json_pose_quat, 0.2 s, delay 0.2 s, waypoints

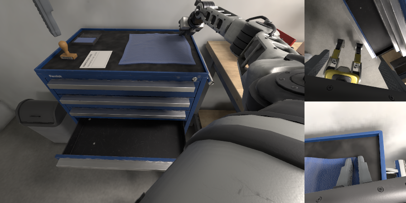R 554 -714 977, 67 -32 -67, -52 -85 -10, 14. L 340 -27 1197, 0 0 -100, 0 -100 0, 110. Camera 98 -54 1259, 49 -46 -74, -68 -73 0
{"right": {"position": [0.554, -0.714, 0.977], "rotation": [0.063, 0.875, -0.266, 0.399], "gripper": 0.014}, "left": {"position": [0.340, -0.027, 1.197], "rotation": [0.000, 1.000, 0.000, 0.000], "gripper": 0.110}}

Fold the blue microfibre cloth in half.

{"right": {"position": [0.559, -0.704, 0.974], "rotation": [0.063, 0.876, -0.269, 0.396], "gripper": 0.007}}
